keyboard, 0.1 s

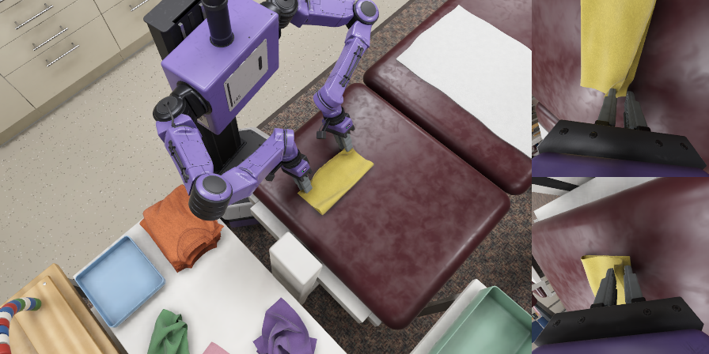R 86 1228 494, 36 87 -35, -62 50 60, 18. L 232 1227 645, 36 87 -34, -62 50 61, 18. Base. Camera 2024, -3 92 40, 100 4 0

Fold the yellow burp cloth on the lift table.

R> a4 r1 w5 z7 L> a5 r1 w5
